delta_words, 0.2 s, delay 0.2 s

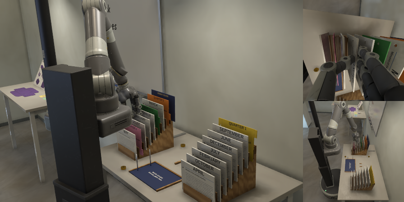R -140 650 1944, 23 96 15, 80 -27 54, 1, tips 0 -7 173, 30 14 189, 0 18 190, -30 14 189. Base. Camera 861, -2 28 96, 100 6 0

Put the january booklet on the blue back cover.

R left 3 up 37 near 2 tipaway 0 close 1t500513493i500498500m500498499r500498500 B500500500
